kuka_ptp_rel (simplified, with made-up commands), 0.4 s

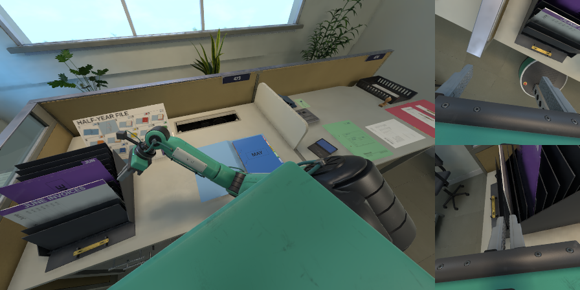R joints 29 4 -33 104 -121 81 -21, 531 110 229, 4 83 -56, 95 -20 -22, 8. L joints -12 109 19 101 110 -92 17, 481 539 433, 0 0 -100, 0 -100 0, 110. Torso joints 683. Base. Head -34 50. Camera 119 -40 720, 53 -36 -77, -56 -83 0

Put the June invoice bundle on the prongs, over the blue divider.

R: PTP_REL {A1 0.32, A2 -0.12, A3 -0.31, A4 -0.48, A5 0.07, A6 0.11, A7 -0.19}
R: GRIP(9.0)
L: PTP_REL {A1 -0.09, A2 0.03, A3 0.01, A4 -0.08, A5 0.02, A6 0.05, A7 -0.07}
